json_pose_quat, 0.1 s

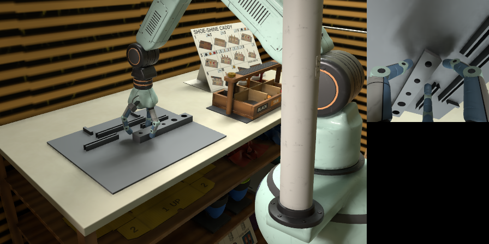R 508 59 35, 3 1 -100, 100 2 3, 70, tips 0 -43 147, 37 22 147, -37 21 147. Base. Camera -281 665 527, 64 -64 -43, -70 -71 2
{"arm": {"position": [0.508, 0.059, 0.035], "rotation": [0.009, 0.700, 0.714, 0.015], "gripper": 0.070, "thumb": [0.000, -0.043, 0.147], "index": [0.037, 0.022, 0.147], "middle": [-0.037, 0.021, 0.147]}, "base": [0.000, 0.000, 0.000]}

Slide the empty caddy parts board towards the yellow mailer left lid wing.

{"arm": {"position": [0.508, 0.059, 0.028], "rotation": [0.010, 0.700, 0.714, 0.016]}}
